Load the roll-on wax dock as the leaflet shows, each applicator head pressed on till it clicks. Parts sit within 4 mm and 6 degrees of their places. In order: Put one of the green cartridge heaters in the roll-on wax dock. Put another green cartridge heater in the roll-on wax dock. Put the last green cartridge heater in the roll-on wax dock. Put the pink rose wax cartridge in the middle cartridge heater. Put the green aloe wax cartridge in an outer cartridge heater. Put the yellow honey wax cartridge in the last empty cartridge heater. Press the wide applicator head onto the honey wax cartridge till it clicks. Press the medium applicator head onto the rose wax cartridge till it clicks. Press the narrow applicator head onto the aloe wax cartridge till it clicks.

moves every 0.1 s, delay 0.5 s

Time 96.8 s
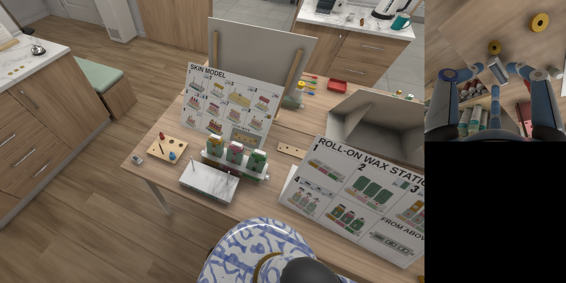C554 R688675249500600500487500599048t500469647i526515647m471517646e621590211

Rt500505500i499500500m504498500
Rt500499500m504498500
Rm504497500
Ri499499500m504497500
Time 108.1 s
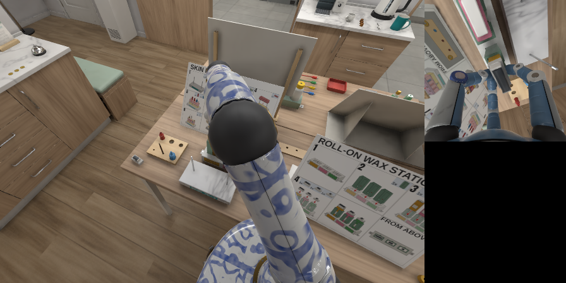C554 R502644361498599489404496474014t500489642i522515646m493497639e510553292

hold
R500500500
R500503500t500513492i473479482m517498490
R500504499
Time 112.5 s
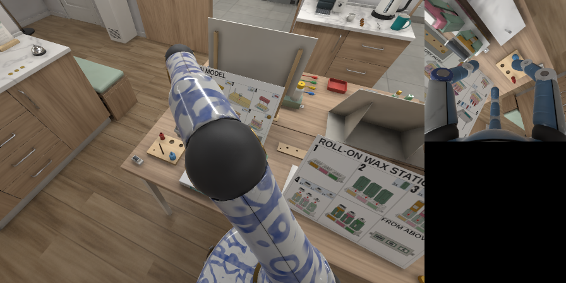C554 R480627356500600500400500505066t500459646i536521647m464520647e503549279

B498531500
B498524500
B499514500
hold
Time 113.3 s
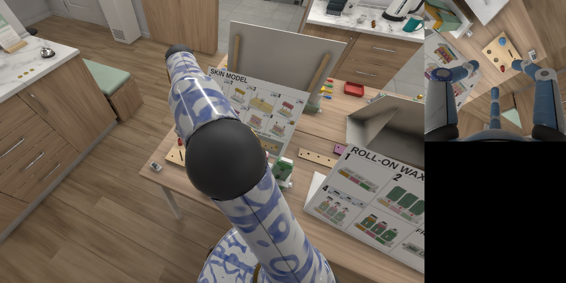C554 R480627356501600500400501505066t500459646i536521647m464520647e504549279

hold
R495502499
R489506498
R479512495
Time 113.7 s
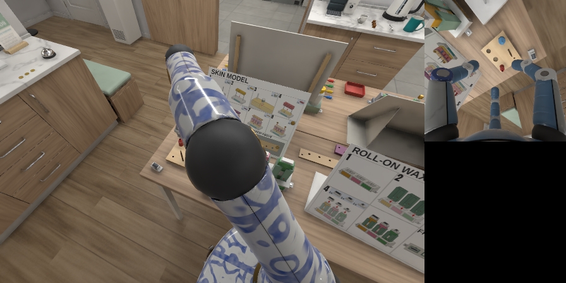C554 R480627356500600500400500505066t500459646i536521647m464520647e504549279

R471518494
R462525492
R458530491
R456532490
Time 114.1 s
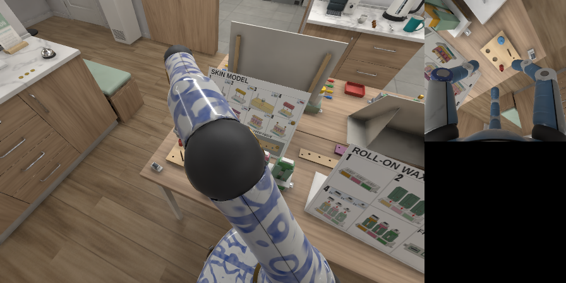C554 R478628355500600500400500505066t500459646i536521647m464520647e503549279

R455534491501500501500e475525500
R458537491e476527500
R462539492e479528502
R471537494e484525503
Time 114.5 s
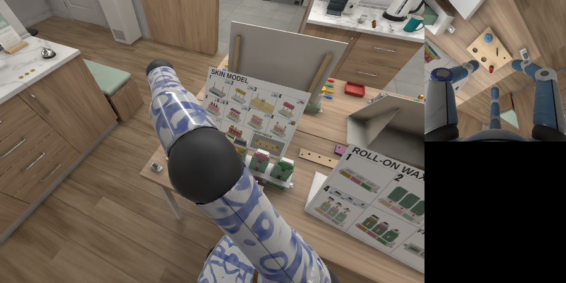C554 R463638352501600499400501505066t500459646i536521647m464520647e495556280

R480532496e488521503
R489523498
R496514499
R500506500
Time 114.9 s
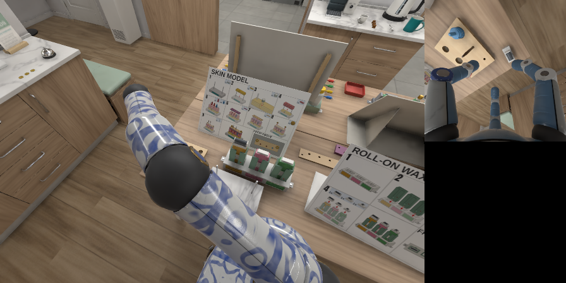C554 R447652348501600500400501505066t500459646i536521647m464520647e487565281

R501503500
hold
hold
hold
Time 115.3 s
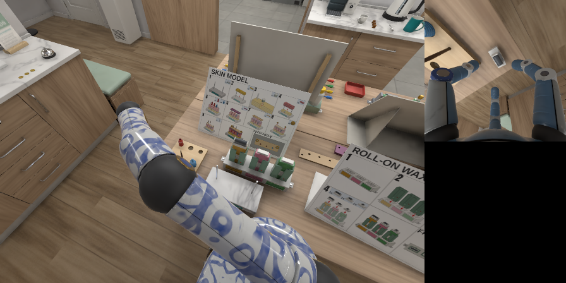C554 R439664347501600500400501506066t500459646i536521647m464520647e482575282

R500503499t500505500i495497500m505498500
R501508499
R502514498t500505500i495497500m505498500
R502519498t500505500i495497500m505497500
R502522498501501500500t500505500i495497500m505497500
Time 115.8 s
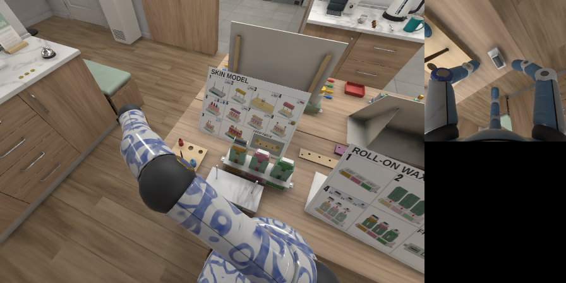C554 R439666347500600500400500506066t500459646i536521647m464520647e481575282

R501521499t500505500i495497500m505497500
R501516499t500505500i495497500m505497500
R501510500t500505500i495497500m505497500
R500504500t500504500i495497500m505497500
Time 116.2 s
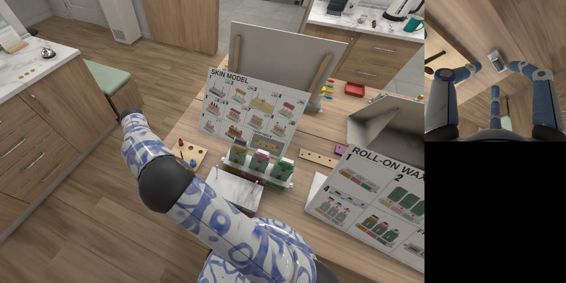C554 R440670346500600500400500506056t500464646i531518647m469518647e481576283

R500501500t500504500i495497500m505497500
Rt500504500i495497500m505497500
Rt500505500i499500499m501500499
Rt500505500m500500499
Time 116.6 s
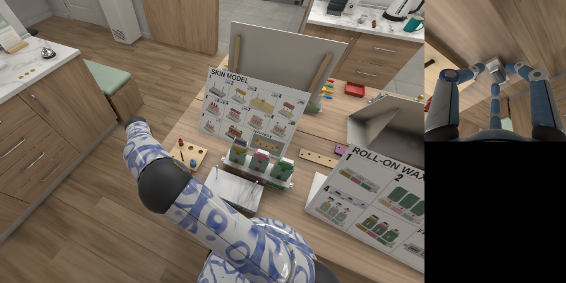C554 R440678346500600501400500507040t500472646i525514647m476514647e479580283

Rt500505500
Rt500502499i495497498m504498499
Rt500507497i487492495m511494496
Rt500512494i481488491m518490492
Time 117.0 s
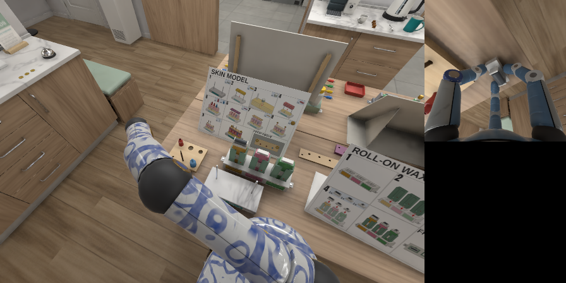C554 R440679346500600501400500507033t500475647i522512648m479512647e479580283

Rt500514493i479487489m518491491
Rt500513494i479485489m515497494
Ri480484489m511503497
Rt500507497i481483489m509508498
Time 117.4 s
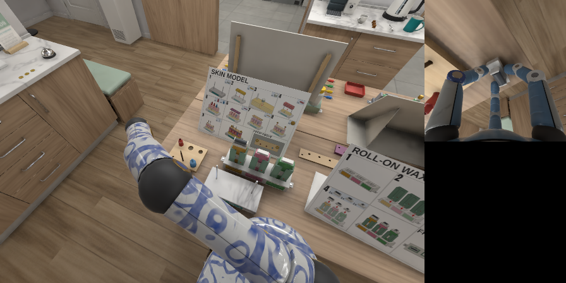C554 R440679346500600501400500507029t500479646i521513647m481510646e479580283

Rm510508498
Ri481482489m510509498
hold
Ri480481488m510509498
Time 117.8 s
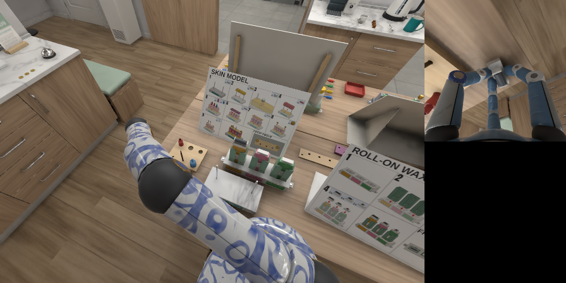C554 R440679346500600501400500507019t500485643i520514647m488500642e479580283

hold
R500499500
R500495500t500508496i476487488m510497494
R501489500
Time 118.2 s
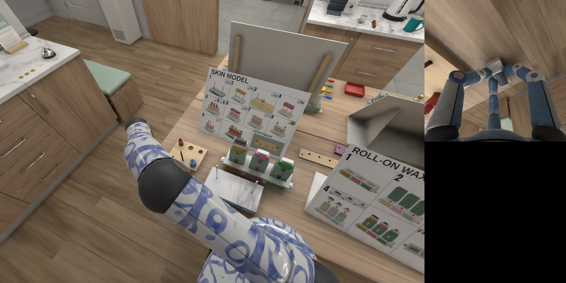C554 R440679346500600501400500507019t500485644i522514647m489502642e479580283

R504479500e503489495
R509470499499499500500e506482493
R518464499i480484489m511502496
R526460499499498500500
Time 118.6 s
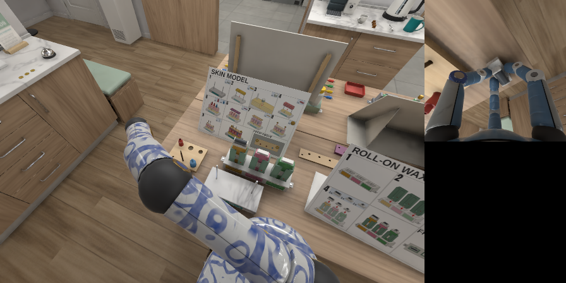C554 R440678346500600501400500507019t500485644i524512648m490504642e479580283

R531457499499498500500i482483489m511503496
R533457499499498500500
R538464499498498500500
R544471498498497500500e524473493
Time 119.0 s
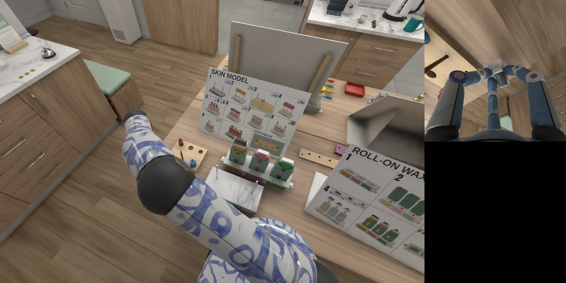C554 R444667345500600500400500505018t500486644i520515647m489500641e483571281

R549477498498497500500i481483489m511504496e524476493
R550479498498497500500
R552480499498497499500
R552480498498497499500i481482488
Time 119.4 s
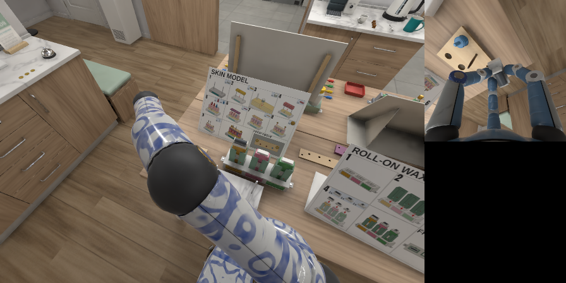C554 R458649345499600499400499502018t500485644i521514647m489500641e493557278

R551480498498497499500
R551480498497497500500e524486496
R551481499497497500500
R551483498498497499500
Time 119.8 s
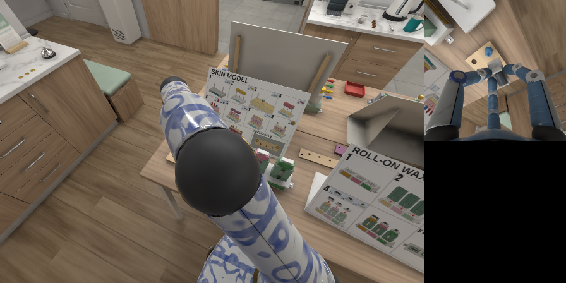C554 R476641344497600498400497498018t500485644i522514647m489500641e501548275

R552488498498497499500
R553493498498496500500m510504497
R554497499498496500500e516496502
R555499498498496499500e513498503
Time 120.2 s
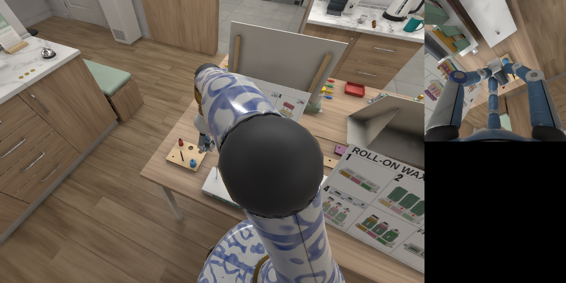C554 R501631344497600494400497493018t500485644i523513647m490501641e516539272

R552502498498497499500e512499506
R549506498498497499500i476488488m509500495e510501509
R536513499e505503510
R522517499500499499500e501504510
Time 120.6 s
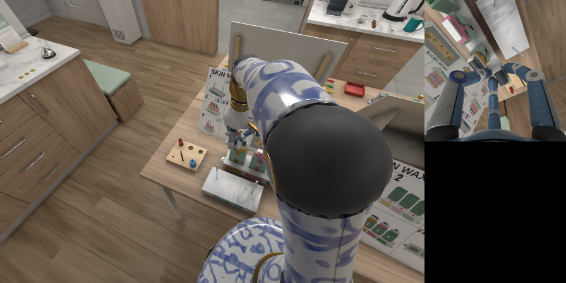C554 R523628343497600492401496487018t500485644i524512647m490501641e525536272

R511516500i479484489m510501496
R504511500
R500505500500500500500i481483489m511502496
R499502500
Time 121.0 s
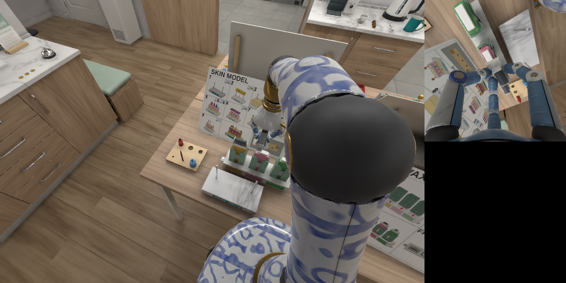C554 R543631342497599490402496483018t500486643i522514647m489500641e529536275

hold
Ri481482489m511503495
R500500500
hold
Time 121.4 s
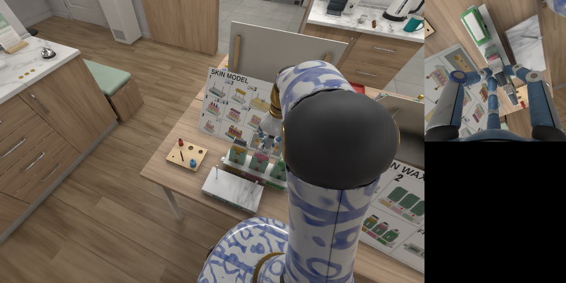C554 R546636342498599490402496483018t500486643i521515647m489500641e529537278

hold
hold
hold
R499500500
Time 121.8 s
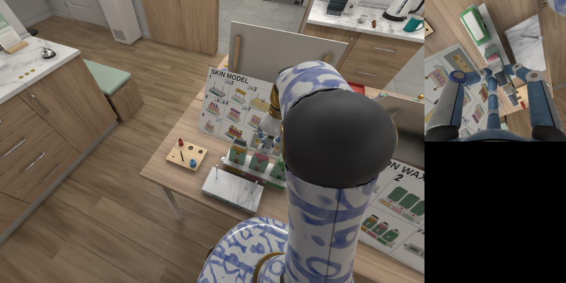C554 R546636342498599490402496483018t500486643i522513647m489500641e529537278

hold
Ri480482488m511504496
hold
hold
R499502502497500499500
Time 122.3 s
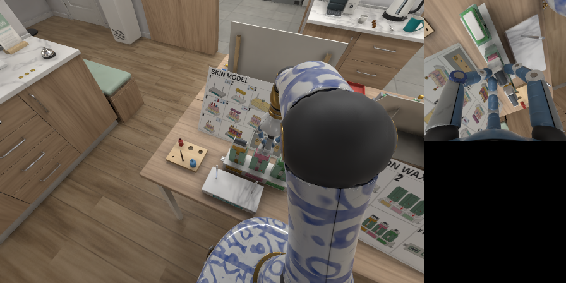C554 R546636342498599490402496483018t500486643i523513647m490500641e529537278

R498504504495501498500
R498506504496501498500i476488488m508500496
R500507501
R501505499
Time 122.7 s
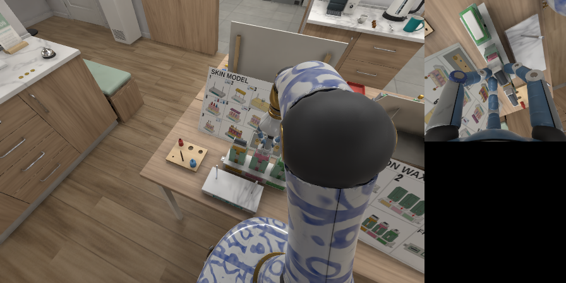C554 R546636342498599490402496483018t500486643i523512647m490501641e529537278

R500504500i479485489m510501496
R500504500i481483489m511502496
R500504500
R500503500
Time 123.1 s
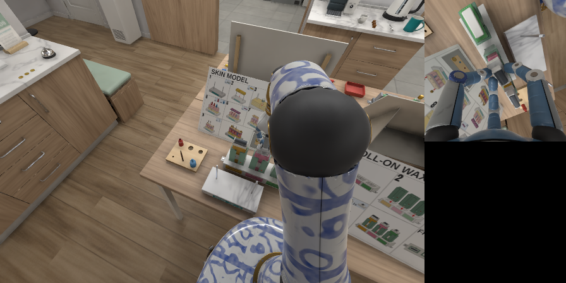C554 R545638343500599485401497484018t500486643i524512648m490501641e527540282

R500503500
Ri481483489m510504497
hold
hold
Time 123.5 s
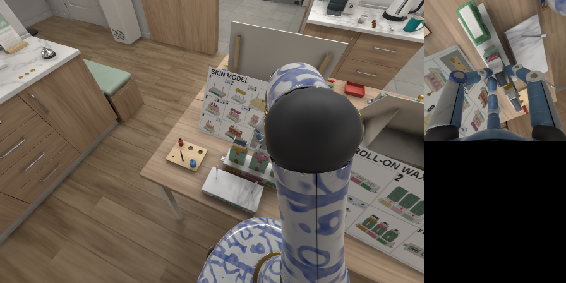C554 R545640343500599484401497484017t500486643i521514647m490499641e526541283

R500504500t500513493i473479483m516500492
R500507500t500515492i471478481m518500490
R500508500i471478480
R500509500500499500500i470478480
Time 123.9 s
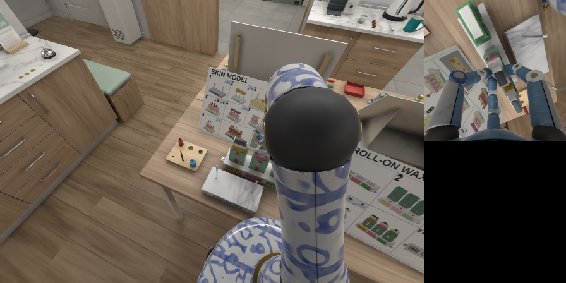C554 R545641344500599484401497484017t500486643i522513647m490499641e526541284

R500510499m517502492
R500511499501498500500m516502493
R500510500i468482480m515498492
R500510499
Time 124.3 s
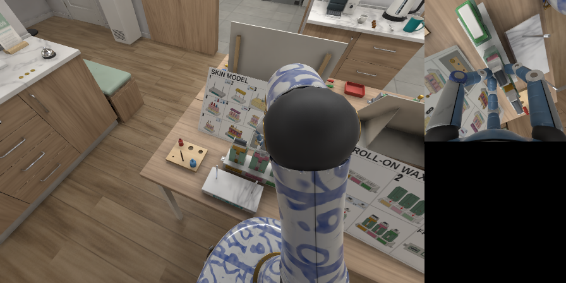C554 R545642344500599484401497484016t500487643i523513647m492498639e526541284

R500511500
hold
R499510499500500500500
hold
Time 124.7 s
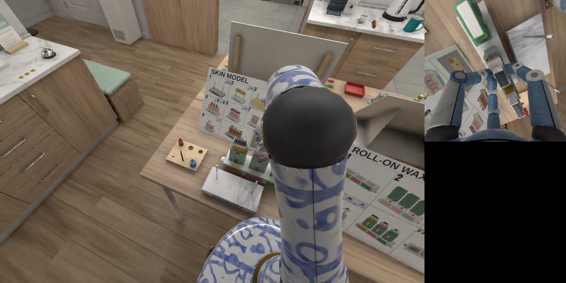C554 R545643344500599485402497482015t500488642i523513647m492498639e526541285

hold
R499507500500498500500
R499503500500495500500
R499500500
R499497500
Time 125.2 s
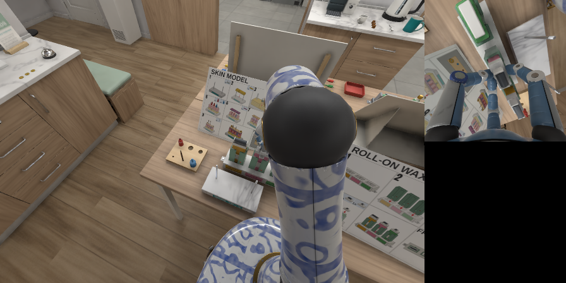C554 R545643344500599485402497481014t500489641i522515647m493498639e526542285

R499495500
R499494500
R500495500i471478481
hold
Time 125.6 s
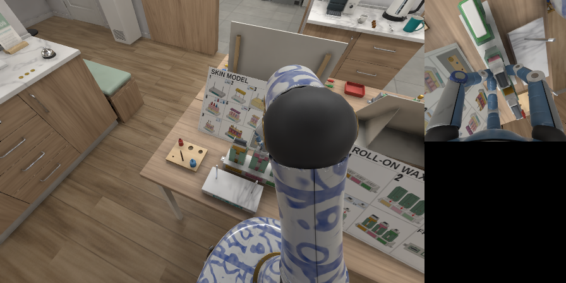C554 R545643344501599485403497477015t500489642i521515647m492497639e526541285

R500500500
R500502500e496502501
R500504499i472477481
R500505500
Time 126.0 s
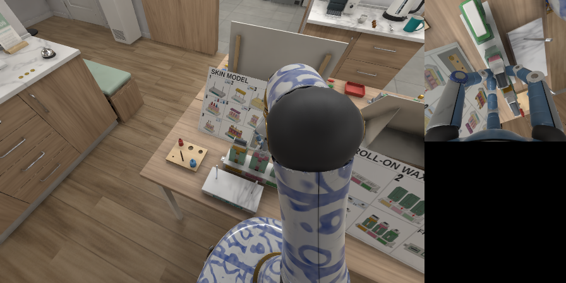C554 R545641344501599485403497477015t500488642i520516647m492497639e527541283

R500504500
hold
R499502500
hold
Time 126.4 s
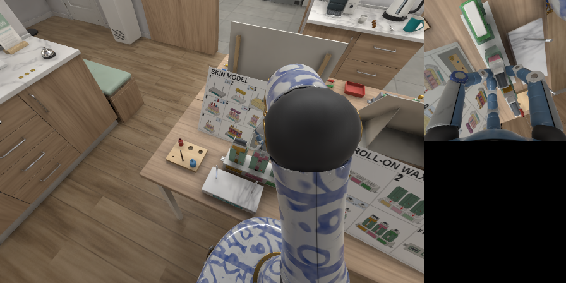C554 R545642343501599485403498477015t500488642i520516647m492497639e526541284

hold
R499501500500498500500
R499500500500496500500t500513492i472477481
R499500500500495500500
R499500500500496500500
R500501499500497500500
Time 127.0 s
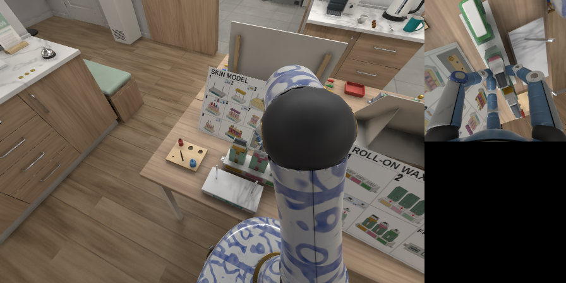C554 R545643344501599485403497477015t500488642i521515647m492496639e526541284

R500502500
hold
Rt500514492i473476482
hold
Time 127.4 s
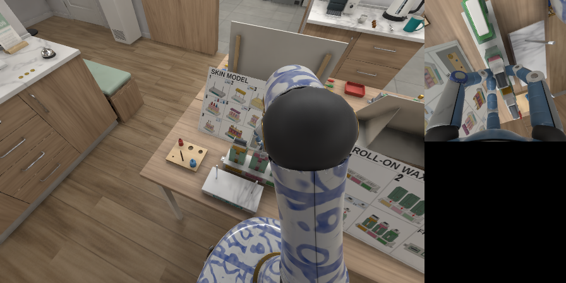C554 R545643344502599485404498471015t500488642i521515647m492496639e526541284

hold
Rt500507496i485488493m507499496
Rt500500499i499500500m501500500
Rt500499500i501500500m499500500
Rt500499500i501500500m499501500
Rt500499500i501500499m498502500
Rt500498500i502501499m498502500
Rt500489502i507503499m486512504
Rt500480503i513505499m475519506
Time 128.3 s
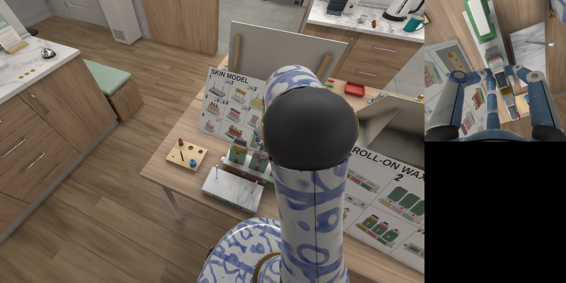C554 R545643344502599485405498470018t500486642i522516647m491496639e526541284

Rt500478503i514505500m477520506
Rt500485502i508503500m486514504
Ri502500500
Rt500497501m498503501
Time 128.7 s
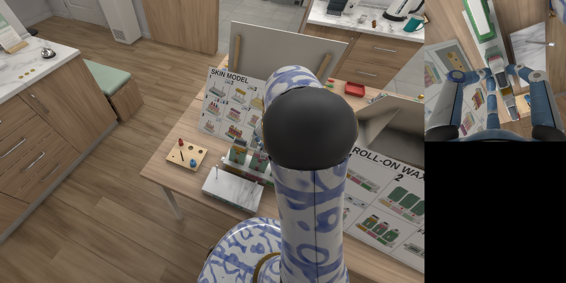C554 R545643344502599485405498470022t500484643i524517647m489497639e526541284

R500497499
R500492499t500499500m499501500
R501484500
R502475500
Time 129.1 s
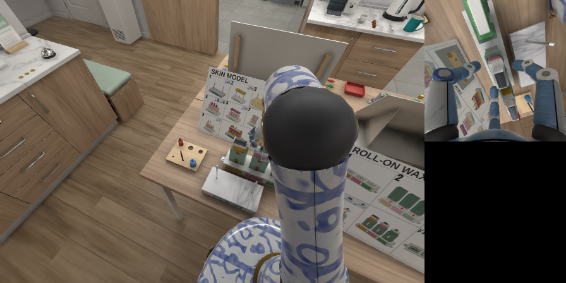C554 R545643344502599485405498470064t500461646i537522646m466518646e526541284

R511470501501505499500
R526470503502515498500
R539475504504522497500e507497498
R547481505505526496500
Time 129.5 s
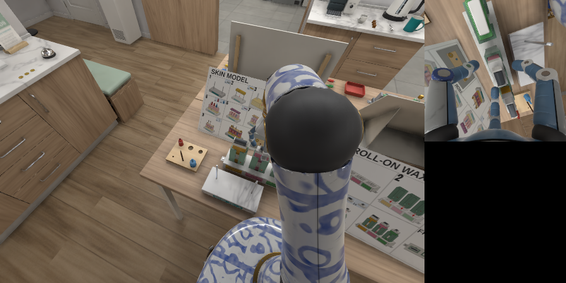C554 R545640343502599485405498470066t500459647i536521646m465520647e527540282

R550485505505528495500
R551487505505529495500
R551486505506528496500
R551486505506528497500e508506514
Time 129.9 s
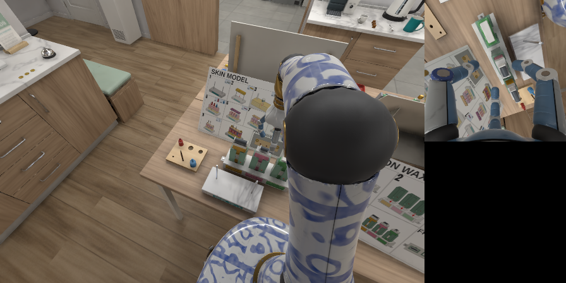C554 R555627345502599488401501488066t500459647i536521646m465520647e531537279

R552489505506529497500e509509518
R551493506506529497500e512510519
R552499505507528498500e515512521
R552507505507528498500e517514524
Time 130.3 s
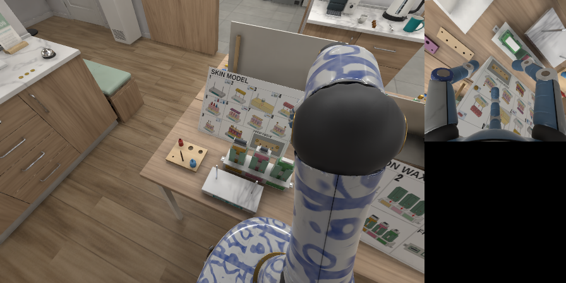C554 R577621347505600494405506530066t500459647i536521646m465520647e535538282

R551512505507528499500e519516524
R550514506508528499500
R545514505507525499500
R537512504506520499500
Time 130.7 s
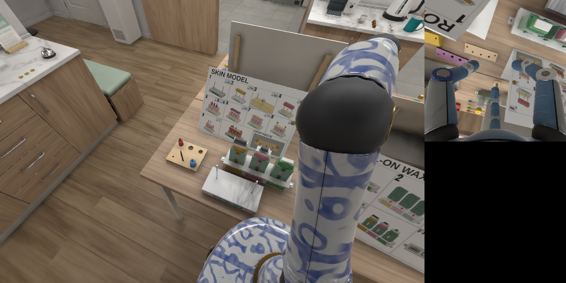C554 R599618350506600501427504568066t500459647i536521646m465520647e540543291

R527510503505515500500
R516508502503509500500
R508505501502505500500
hold
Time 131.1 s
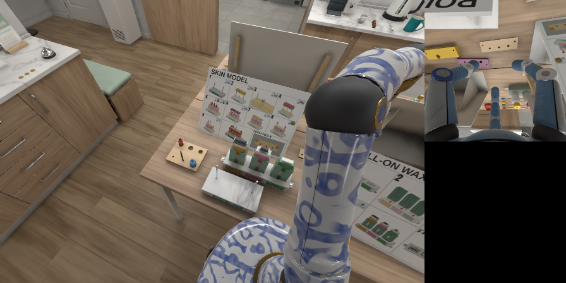C554 R620624353508599507460497591066t500459647i536521646m464520647e549550301

R501501500
hold
R500500500
B500498500
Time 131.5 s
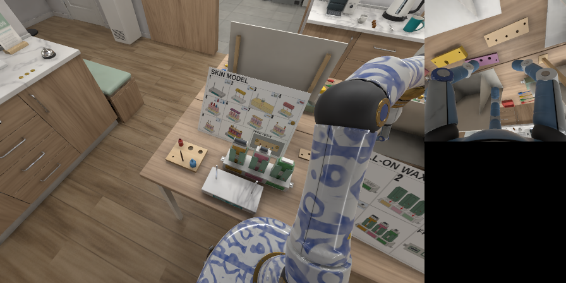C554 R628628354509599509475493597066t500459647i536521646m465520647e555554304

B500493500
B500485500
B501476500
B501468500
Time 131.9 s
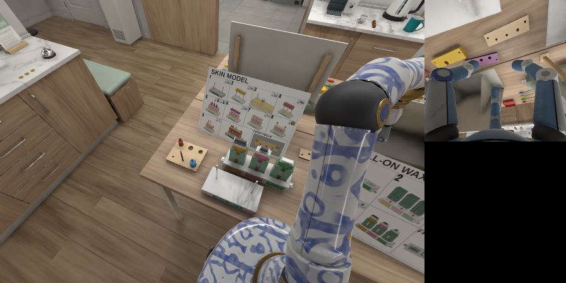C554 R629628354509599510475493597066t500459647i536521646m465520647e555554304

B501461499
B501455499
B501449500
B501446500
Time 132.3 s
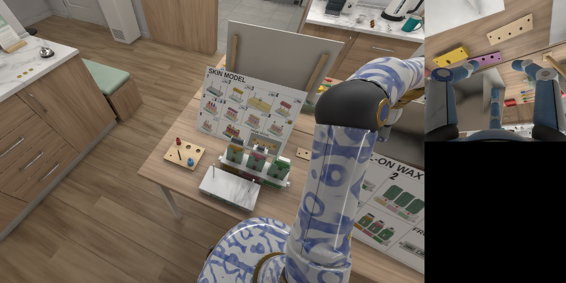C554 R629628354510599510475493597066t500459647i536521646m465520647e555554304

B501442499
B501441499
B502440499
B502440499
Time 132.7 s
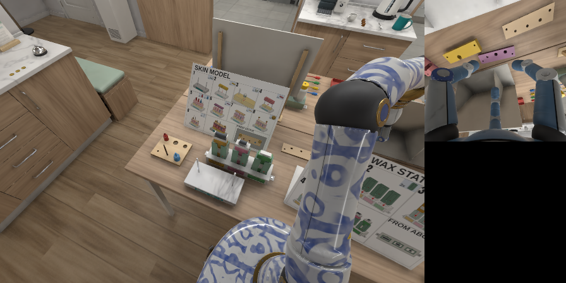C554 R629628354510599510475493597066t500459647i536521646m465520647e552554305

B501442499
B501445500
B501450500
B501455499
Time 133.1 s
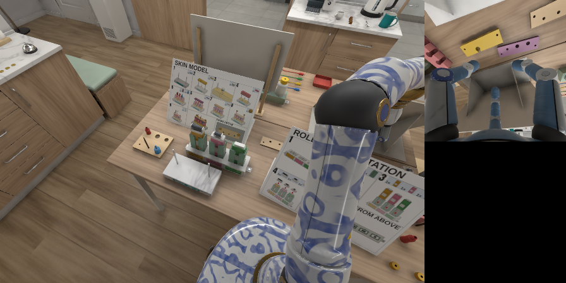C554 R629628354510599510475493597066t500459647i536521646m465520647e552554305

B501462499
B501469500
B500477500
B500485500
